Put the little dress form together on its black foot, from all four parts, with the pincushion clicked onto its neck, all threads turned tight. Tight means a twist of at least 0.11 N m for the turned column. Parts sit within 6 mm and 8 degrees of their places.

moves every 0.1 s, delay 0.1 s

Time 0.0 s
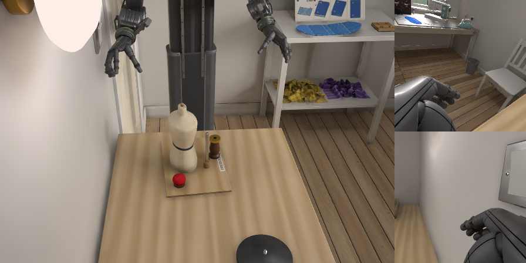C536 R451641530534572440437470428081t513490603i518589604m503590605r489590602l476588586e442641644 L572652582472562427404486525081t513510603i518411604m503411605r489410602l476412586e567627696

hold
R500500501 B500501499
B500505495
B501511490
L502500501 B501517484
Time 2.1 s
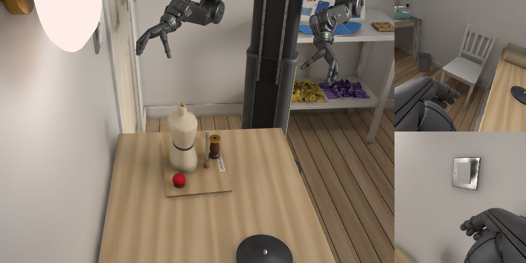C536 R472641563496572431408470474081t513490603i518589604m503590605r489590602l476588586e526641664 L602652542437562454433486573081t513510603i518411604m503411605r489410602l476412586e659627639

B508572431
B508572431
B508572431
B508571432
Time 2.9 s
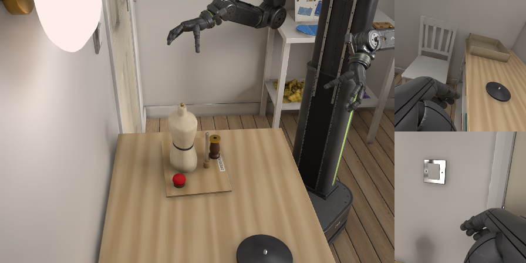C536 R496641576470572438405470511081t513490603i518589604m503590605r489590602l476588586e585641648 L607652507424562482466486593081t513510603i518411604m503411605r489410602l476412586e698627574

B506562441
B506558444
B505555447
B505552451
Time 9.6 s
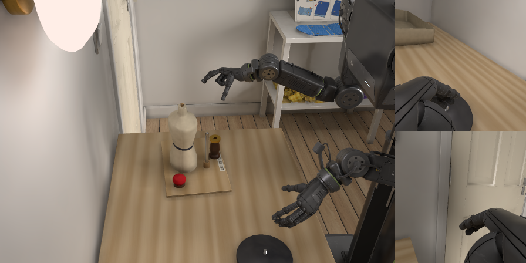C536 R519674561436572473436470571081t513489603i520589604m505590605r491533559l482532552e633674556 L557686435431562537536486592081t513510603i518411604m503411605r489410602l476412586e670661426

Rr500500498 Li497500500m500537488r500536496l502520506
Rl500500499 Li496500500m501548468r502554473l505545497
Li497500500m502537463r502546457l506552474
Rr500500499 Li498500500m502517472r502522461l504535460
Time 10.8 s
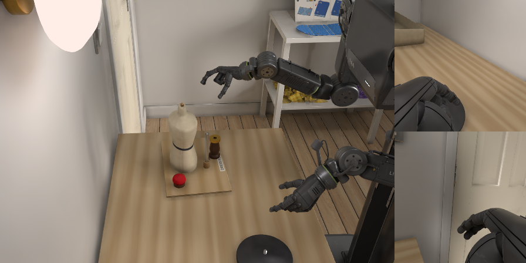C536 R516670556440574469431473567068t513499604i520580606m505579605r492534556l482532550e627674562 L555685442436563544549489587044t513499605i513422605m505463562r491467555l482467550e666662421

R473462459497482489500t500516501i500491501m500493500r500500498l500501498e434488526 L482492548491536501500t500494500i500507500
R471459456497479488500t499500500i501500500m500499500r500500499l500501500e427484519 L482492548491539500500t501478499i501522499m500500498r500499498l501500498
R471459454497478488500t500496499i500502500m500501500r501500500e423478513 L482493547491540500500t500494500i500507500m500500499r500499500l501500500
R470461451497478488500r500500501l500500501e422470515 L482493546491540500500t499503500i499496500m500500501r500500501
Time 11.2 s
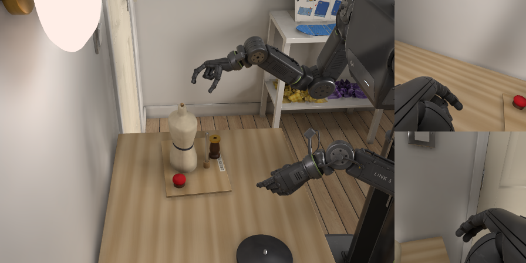C536 R507659542457579456417484553060t512504605i520577606m505577605r492534555l482533550e606670569 L549683458456568559579497562021t513484604i514439605m505463561r492466554l482467549e651664408

R470463450497478488500e424461519 L483493545490540501500t499511500m500500501l500500501
R473473452497481489500e434458520 L484492545490540501500m500500501
R477485457498484491500e448461517 L484492545490540501500i500497500
R483499465498489494500e465470513 L484492546491540500500
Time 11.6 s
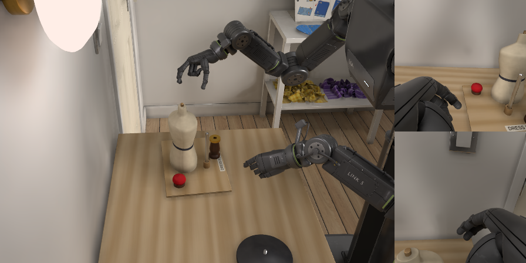C536 R498650526477582447406496534066t513500604i520578606m505579605r492534555l482533550e584658574 L545681473482575564597503524037t512495605i512427605m505463562r492466556l482467550e629662398

R489509474498493496500e480480510 L483491547491540500500
R494511483e490488508 L482491548491540501500
R498508491 L482490550491540501500
L481490552491538501500
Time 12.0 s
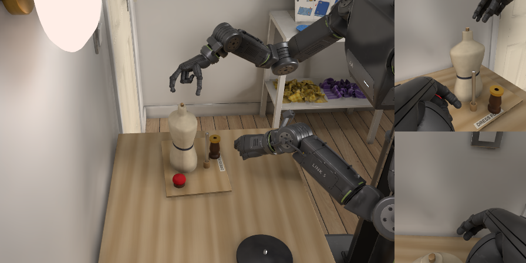C536 R495653519484582444404500529066t513500604i520578606m505579605r492534555l482533550e579653577 L540680488508581558598503481038t512495604i513427605m505463562r492466556l482467550e604658398

R501501499 L481490553491537501500
L483491549492532501500
L487491543494526501500
L492493531496518500500
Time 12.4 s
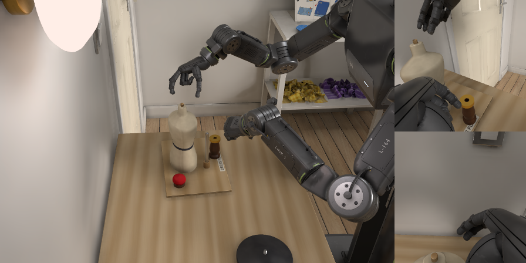C536 R495654519484581444404500528066t513500604i520578606m505579605r492534555l482533550e579653577 L535677505528586543584501445038t512495604i513426605m505463562r492466556l482467550e584653409

L496495518
hold
hold
hold
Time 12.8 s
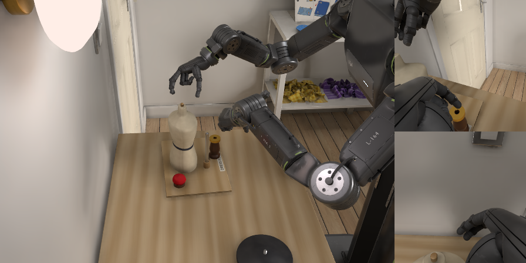C536 R495653519484581444404500528066t513500604i520578606m505579605r492534555l482533550e579653578 L534676507530587540580500440038t512495604i513426605m505463562r492466556l482467550e579651413

hold
hold
hold
L502499500
R502498500
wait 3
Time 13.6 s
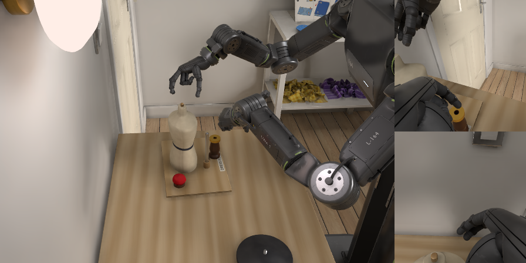C536 R495653519484581444404500528066t513500604i520578606m505579605r492534555l482533550e579653578 L534676508530586540580500440038t512495604i513426605m505463562r492466556l482467550e579651413

R501501499t500502500i500501500
R500506494t500506500i500496500m500495500
R499513488501500501500t500506500i500496500
R498519483t500506500m500495500
R498522482t500506500i500496500m500495500
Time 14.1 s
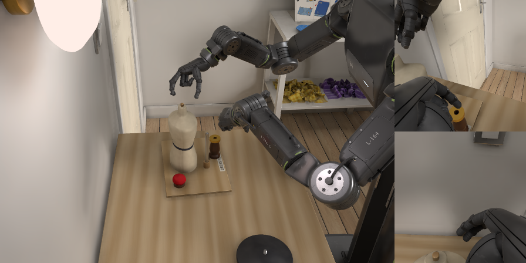C536 R495656517483581444404500528057t513505604i520575606m505575605r492534555l482533550e579654576 L534676508530586540580500440038t512495604i513426605m505463562r492466556l482467550e579651413

R498521483t500505500m500495500
R498518487500500500500t500505500i500496500m500495500
R499512491t500505500i500496500m500495500
Ri500496500m500495500
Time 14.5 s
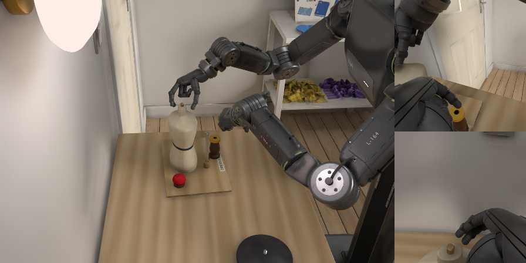C536 R493662512483582445404499528047t513511604i520571606m505569605r492534555l482533550e580656572 L534676508530586540580500440038t512495604i513426605m505463562r492466556l482467550e579651413

Rt500504500i500496500m500495500
Rt500503500i500496500m500495500
Rt500503500i500495500m500495500
Rt500503500i500495500m500495500
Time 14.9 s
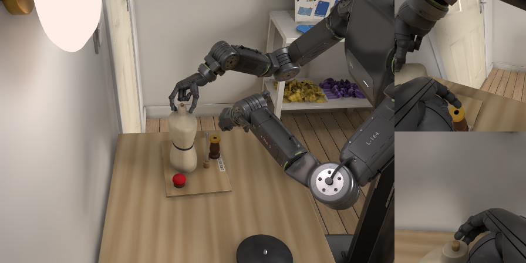C536 R493663512483582445404500528037t513515604i520566606m505563605r492534555l482533550e580656572 L534676508530586540580500440038t512495604i513426605m505463562r492466556l482467550e579651413

Rt500503500i500494500m500495500
Rt500504500i500494500m500495500
Ri500494500m500500499
Rt500504500i500494500m500501500
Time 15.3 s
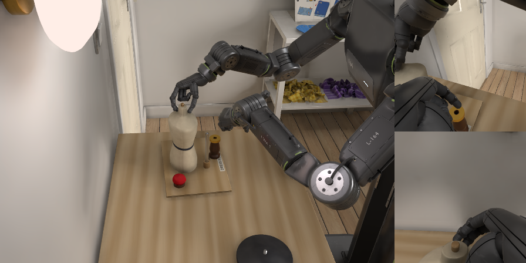C536 R493663512483582445404500528028t513519604i520559606m505558606r492534555l482533550e580656572 L534676508530586540580500440038t512495604i513426605m505463562r492466556l482467550e579651413

Rt500504500i500494500
Rt500504500i500494500
Rt500502499i500497499m500498499
Rt500507498i499495498m500496498r500500499l500500499
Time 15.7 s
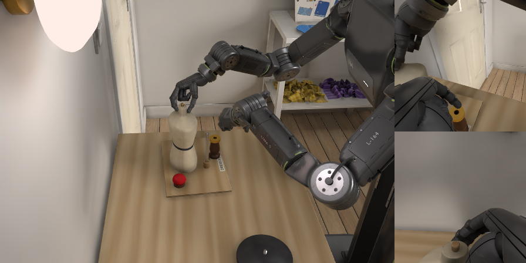C536 R493663512483582445404500528024t513520604i520555606m505559605r492534555l482533550e580656572 L534676508530586540580500440038t512495604i513426605m505463562r492466556l482467550e579651413

Rt501512497i499493497m500494498r500500497l500500498
Rt501514497l501500498
R501498500m500495499l501500498
R501490500i499493498r500500498l501501498
R500482499m500494498r500500498 L500500501499501501500
R495475497500498500500t502512497r500500498l500500498 L496502504497505504500
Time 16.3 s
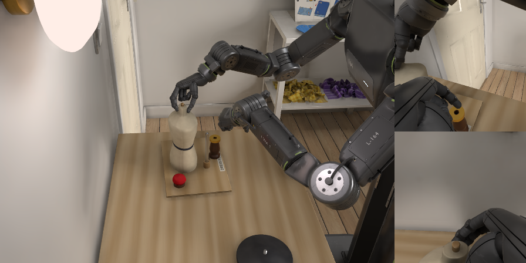C536 R493661512483582445404500528022t512522604i520555605m505558605r492534552l482534547e579656572 L534676508530587540580500440038t512495604i513426605m505463562r492466556l482467550e579651413

R488471492500496500500 L490504509495509507500
R480467485500494500500r500500498l500500498 L483505515491516512500
R475462475500492500500 L477506519487521516500
R476458463500489501500e461465477 L475506522485525520500
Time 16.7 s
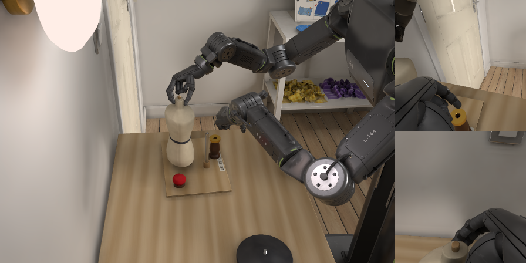C536 R489654509486582444403500524022t513522604i520555605m505558605r492534550l482534545e571650568 L530678510527591531573502432038t512495604i513426605m505463562r492466556l482467550e574648418

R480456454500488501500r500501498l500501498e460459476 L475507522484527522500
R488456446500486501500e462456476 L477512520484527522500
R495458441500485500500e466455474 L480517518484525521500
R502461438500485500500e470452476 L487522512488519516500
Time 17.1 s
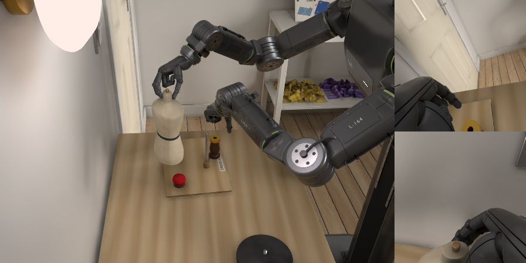C536 R482641494494582443401500511022t513522604i520555605m505558605r492534548l482535543e559638560 L522682517511599510550503413038t512495604i513426605m505463562r492466556l482467550e566643429

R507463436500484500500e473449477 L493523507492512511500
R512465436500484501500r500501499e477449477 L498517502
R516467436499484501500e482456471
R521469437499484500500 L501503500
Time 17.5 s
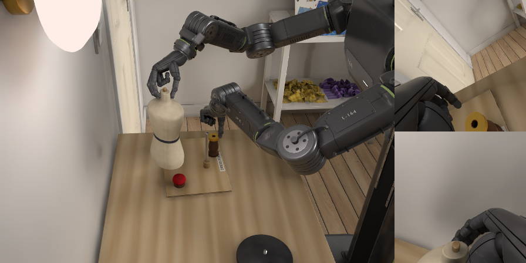C536 R484630474504582443400500494022t513522604i520555605m505558605r492535547l482535543e551622553 L519688519500600500537500407038t512495604i513426605m505463562r492466556l482467550e565642433

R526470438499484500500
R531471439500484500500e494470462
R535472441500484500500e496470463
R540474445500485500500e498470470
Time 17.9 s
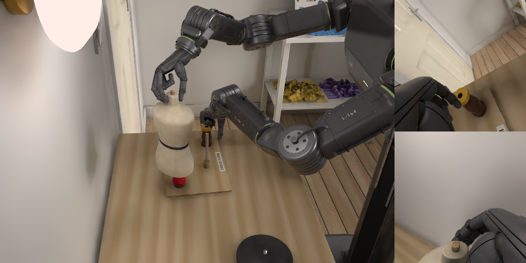C536 R491621455514582444403500476022t513522604i520555605m505558605r492535547l482535543e549613541 L519689519500600500537500407038t512495604i513426605m505463562r492466556l482467550e565642434

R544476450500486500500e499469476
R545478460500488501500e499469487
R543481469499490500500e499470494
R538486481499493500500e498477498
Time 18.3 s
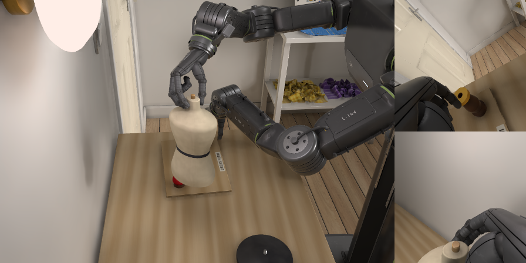C536 R504614439521582447407500462022t513522604i520555605m505558605r492535547l482535543e548603535 L519689519499600500537500407038t512495604i513426605m505463562r492466556l482467550e565643433

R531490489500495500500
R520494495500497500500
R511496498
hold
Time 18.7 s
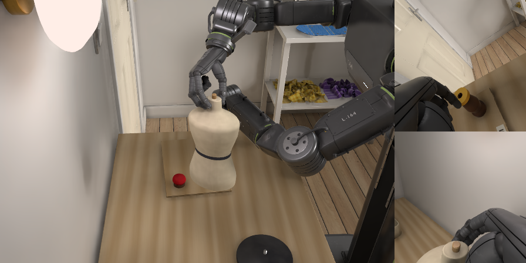C536 R513611435524582448410499457022t513522604i520555605m505558605r492535547l482535543e548600536 L519689519499600500537500407038t512495604i513426605m505463562r492466556l482467550e565643433

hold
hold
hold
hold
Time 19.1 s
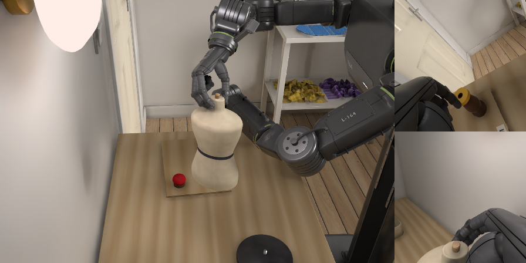C536 R514611434524582448410500457022t513522604i520555605m505558605r492535547l482535543e548600536 L519689519499600500537500407038t512495604i513426605m505463562r492466556l482467550e565643433

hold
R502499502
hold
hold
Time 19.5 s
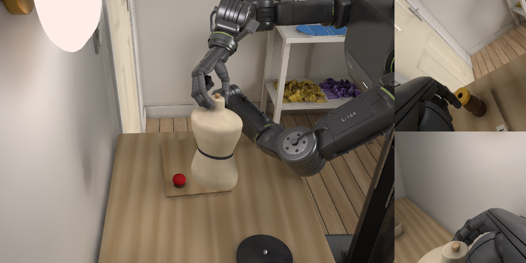C536 R514611435524582448410500457022t513522604i520555605m505558605r492535547l482535543e548600536 L519689519499600500537500407038t512495604i513426605m505463562r492466556l482467550e565643433

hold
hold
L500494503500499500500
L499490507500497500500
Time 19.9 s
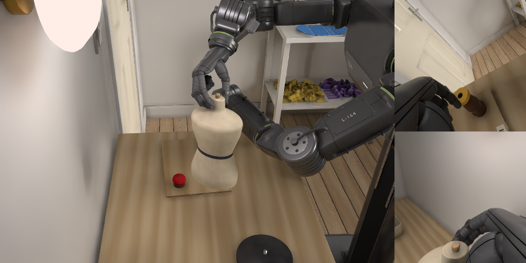C536 R514611435524582448410500457022t513522604i520555605m505558605r492535547l482535543e548600536 L519689519499600500537500407038t512495604i513426605m505463562r492466556l482467550e565643433

L495490516500493500500
L492495525500490500500
L488502532500487500500
L487506536500486500500
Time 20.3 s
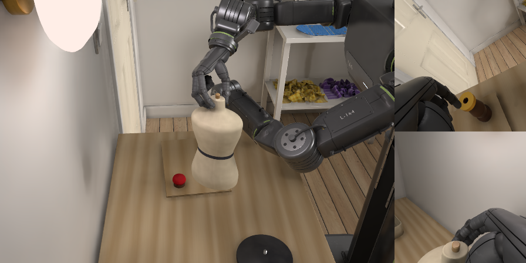C536 R514611435524582448410500457022t513522604i520555605m505558605r492535547l482535543e548600536 L516687525500600500545500411038t512495604i513426605m505463562r492466556l482467550e563642440

L488507533500487500500e496492539
L491505527500490500500e495488531
L494502517500494501500e495489520
hold
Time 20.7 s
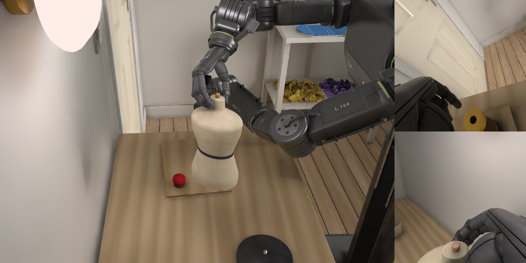C536 R514611435524582448410500457022t513522604i520555605m505558605r492535547l482535543e548600536 L513689534501600500555499416038t512495604i513426605m505463562r492466556l482467550e562639450

Rt502513496m499495499r499501500
L501499501
hold
hold
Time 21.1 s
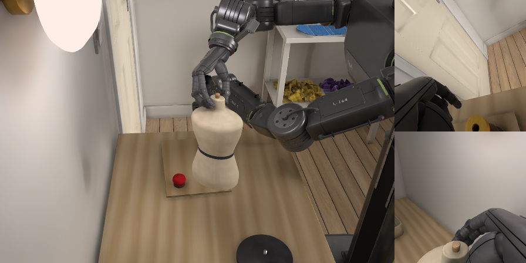C536 R514611435524582448410500457022t513522604i520555605m505558605r491536547l482535543e548600536 L512689535500600500556500417038t512495604i513426605m505463562r492466556l482467550e562639451

L502508501t500495500i500504500e499498503
L502515501500499500500e499497504
L501520500t500495500i500504500e499497505
L501518500t500496500i500505500e500498505
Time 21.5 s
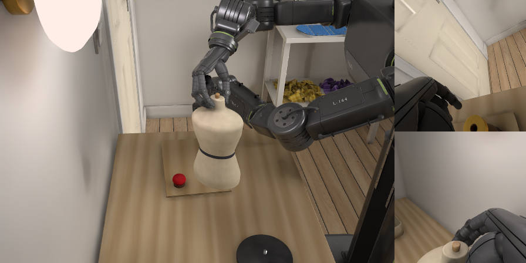C536 R514611435524582448410500457022t513522604i520555605m505558605r491536547l482535543e548600536 L512692536500600500557500418032t512491605i513430605m505463562r492466556l482467550e562638452

L501513500t500496500e500499504
Lt500496500i500505500
Lt500496500i500505500
L501500499t500496500i500505500
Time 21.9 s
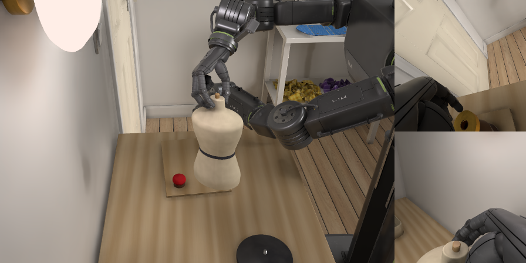C536 R514611435524582448410500457022t513522604i520555605m505558605r491536547l482535543e548600536 L512696536500600500557500418026t512487605i513435606m505463562r492466556l482467550e562638453

Lt500496500i500505500
Lt500496500i500506500
Lt500496500i500506500
Lt500500499i500502500
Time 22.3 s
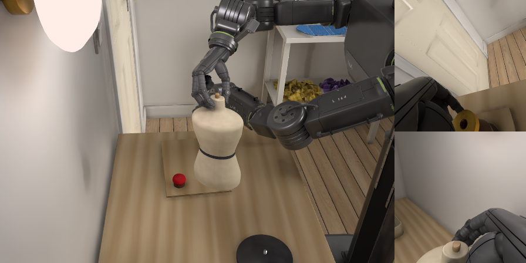C536 R514611435524582448410500457022t513522604i520555605m505558605r491536547l482535543e548600536 L512696535500600500557500418019t512484605i513440606m505463562r492466556l482467550e562638452

Lt501494499i501506498m500500499r500500499
Lt501488498i501511497m500500497r500500497l500500498
Lt501484497i502515496
Lm500500497l501500498
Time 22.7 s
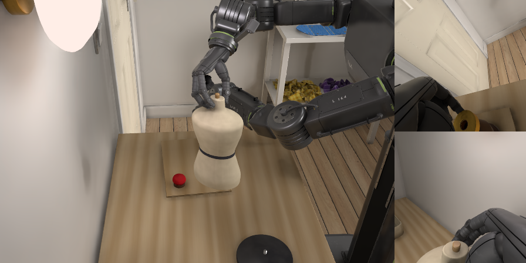C536 R514611435524582448410500457022t513522604i520555605m505558605r491536547l482535543e548600536 L512696535500600500557500418018t513483604i513442605m505463561r492466554l482467549e562638452

Lt501484496i502515496m500500497r500500498l501500498
Rt500513496m501495498 Lr500500498
Lm500500497r500500498l500500498
L502498500
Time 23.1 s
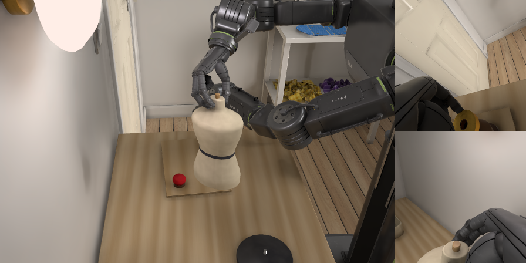C536 R514611435524582448410500457022t513522604i520555605m505558605r491536547l482535543e548600536 L512696535500600500557500418017t513482604i513442605m505463557r492467552l483467547e562638452

Lm500500498r500500498l500500498
Lt501485497m500500498r500500498
hold
Rt502513497 Lm500499498r500499498l500499498
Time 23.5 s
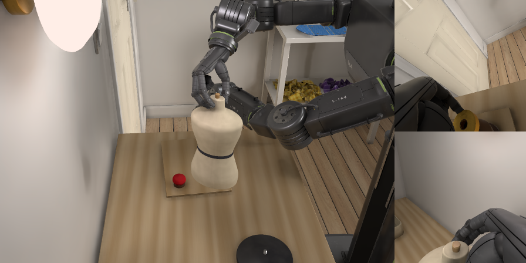C536 R514611435524582448410500457022t512522604i520555605m506558605r491536547l482535543e548600536 L512696535500600500557500418017t512482604i513442605m505463555r492467550l482467545e562638452

hold
hold
L504492501e496494498
L509484500500498500500e493489492
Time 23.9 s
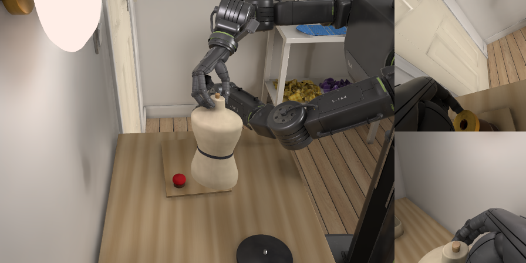C536 R514611435524582448410500457022t512522604i520555605m506558605r491536547l482535543e548600536 L512696535500600500557500418018t512482604i513442605m505462553r492466548l482466543e562638452

L521478496500495500500r500499499l500499499e493490480
L534477489500491500500e496497470
L543478475500486500500e501504458
L547479462500483500500e506509449
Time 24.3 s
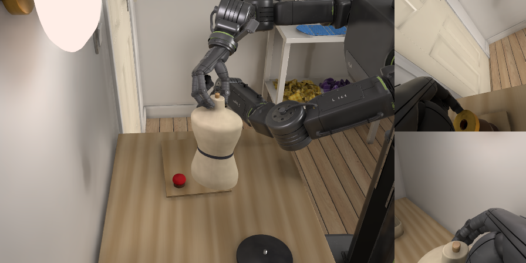C536 R514611435525582448410500457022t512522604i520555605m506558605r491536547l482535543e548600536 L520689533500600500563500423018t512482604i513442605m505462553r492465547l482465542e560636444

Rt503513496 L546481450500480500500r499499500e510510445
L543483442500478499500e514510444
L540486437500476499500e517507444
L536488435500475499500e513495445
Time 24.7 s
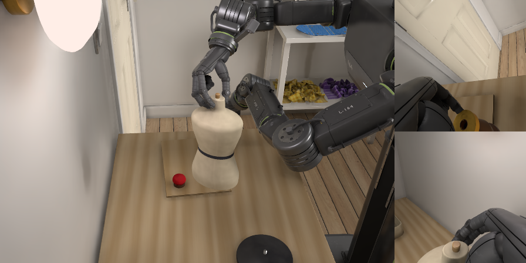C536 R514611435524582448410499457022t513522604i520555605m506558605r491536547l482535543e548600536 L532684518500600500577500436018t512482604i513442605m505462553r491464547l482465542e563639426

L533490433500475500500e509481446
L531491432499475500500e505469448
L529492431499474499500e502458451
L527493430499473499500e497442457
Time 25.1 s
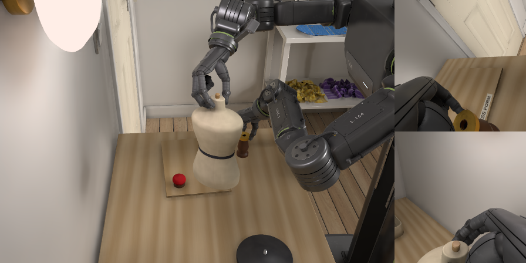C536 R514611435524582448410500457022t513522604i520555605m506558605r491536547l482535543e548600536 L542681497499600501591501459018t512482604i513442605m505462553r491464547l482465542e566632409

L525494429499473499500e495430464
L523495428499473499500e497425470
L520496427499473499500e504431472
L518497426499473498500e513442472
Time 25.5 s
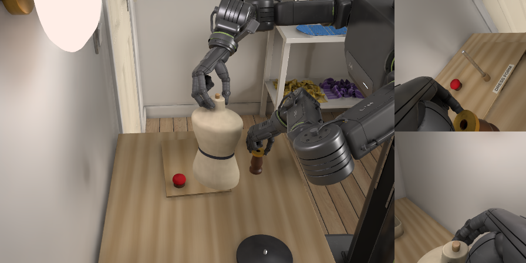C536 R514611435525582448410500457022t513522604i520555605m506558605r491536547l482535543e548600536 L549679475499600501599501486018t512482604i513442605m505462553r491464547l482465542e565611398

L516498426499473499500e523457466
L514499426499473499500e533471460
L512500426499474499500e545481457
L509502426499475499500e555491453
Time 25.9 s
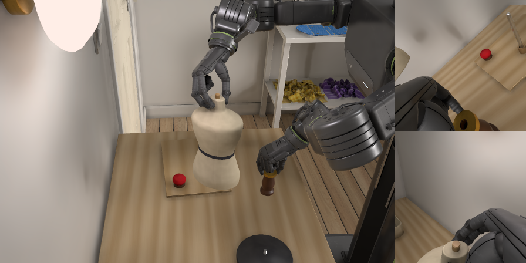C536 R514611435524582448410500457022t513522604i520555605m506558605r491536547l482535543e548600536 L553679452499600501599500515018t512482604i513442605m505462553r491464547l482465542e574600386

Re499500499 L504505427499477499500e566504453
R501498502 L498508428499478499500e571513458
L489512435499480500500e561518469
L482515444499483500500
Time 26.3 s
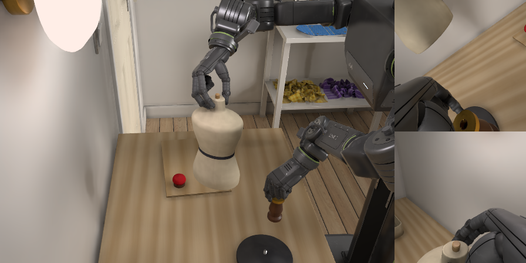C536 R514611434524582448410500457022t513522604i520555605m506558605r491536547l482535543e548600536 L553681429500600501592499539018t512482604i513442605m505462553r491464547l482465542e595602372

L481517461499487500500
L484517477499492500500
L490512490
hold
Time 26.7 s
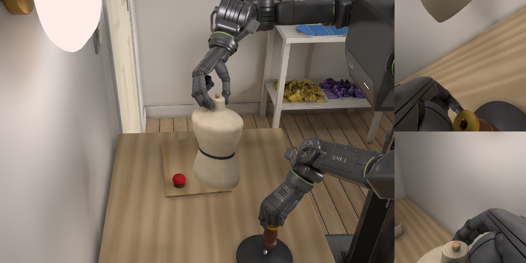C536 R514611435524582448410500457022t513522604i520555605m506558605r491536547l482535543e548600536 L547686417501600501586499551018t512482604i513442605m505462553r491464547l482465542e598605370

hold
hold
L501499501
hold
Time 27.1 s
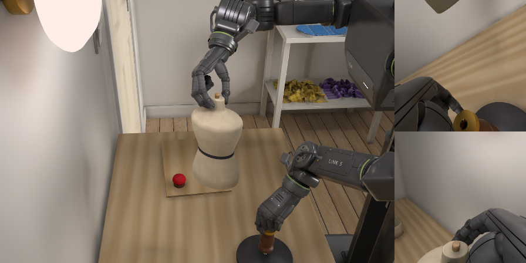C536 R514611435524582448410500457022t513522604i520555605m506558605r491536547l482535543e548600536 L546687416500600500586499552018t512482604i513442605m505462553r491464547l482465542e598605371

hold
hold
hold
L501499502
